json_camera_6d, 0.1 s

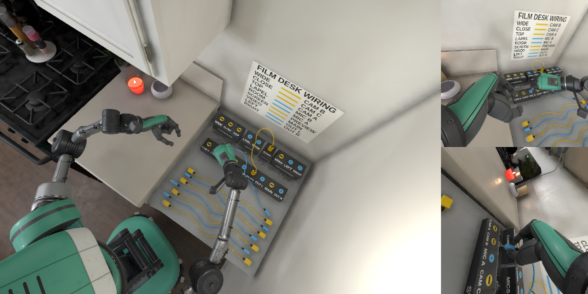R 13 22 977, 15 -13 98, -59 -80 -2, 1, tips 17 36 124, 16 57 125, 7 45 62, -10 43 56, -22 42 51. L -170 -31 819, 48 63 61, -54 76 -35, 15, tips 15 -26 124, 15 -68 125, 6 -43 74, -10 -40 66, -22 -39 60. Base. Camera 1028, 8 -35 -93
{"right": {"position": [0.013, 0.022, 0.977], "rotation": [-0.789, 0.580, 0.201, -0.595, -0.804, -0.016], "gripper": 0.001, "thumb": [0.017, 0.036, 0.124], "index": [0.016, 0.057, 0.125], "middle": [0.007, 0.045, 0.062], "ring": [-0.010, 0.043, 0.056], "little": [-0.022, 0.042, 0.051]}, "left": {"position": [-0.170, -0.031, 0.819], "rotation": [0.686, 0.164, -0.709, -0.544, 0.762, -0.350], "gripper": 0.015, "thumb": [0.015, -0.026, 0.124], "index": [0.015, -0.068, 0.125], "middle": [0.006, -0.043, 0.074], "ring": [-0.010, -0.040, 0.066], "little": [-0.022, -0.039, 0.060]}, "base": [0.000, 0.000, 0.000]}

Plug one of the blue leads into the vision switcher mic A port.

{"right": {"position": [0.024, 0.024, 0.988], "rotation": [-0.676, 0.677, 0.292, -0.704, -0.710, 0.016], "gripper": 0.000, "thumb": [0.018, 0.049, 0.120], "index": [0.018, 0.045, 0.120], "middle": [0.007, 0.045, 0.062], "ring": [-0.010, 0.044, 0.055], "little": [-0.021, 0.041, 0.051]}, "left": {"position": [-0.170, -0.031, 0.819], "rotation": [0.686, 0.164, -0.709, -0.545, 0.762, -0.350], "gripper": 0.016, "thumb": [0.015, -0.025, 0.125], "index": [0.014, -0.069, 0.125], "middle": [0.006, -0.044, 0.075], "ring": [-0.010, -0.040, 0.065], "little": [-0.021, -0.039, 0.059]}, "base": [0.000, 0.000, 0.000]}
